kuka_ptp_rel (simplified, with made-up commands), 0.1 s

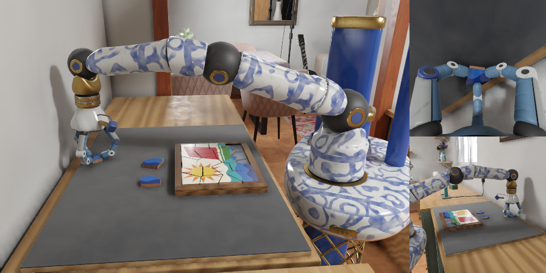R joints 55 63 -36 40 32 81 -33, 310 -592 17, 1 -3 -100, 71 -70 3, 31, tips 0 -25 132, 19 12 132, -20 11 132. Torso joints 469. Base. Camera 941 0 407, -85 -37 -37, -39 92 0

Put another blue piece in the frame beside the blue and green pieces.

PTP_REL {A1 0.18, A2 -0.14, A3 0.00, A4 -0.70, A5 -0.10, A6 0.72, A7 0.20}
GRIP(16.2)
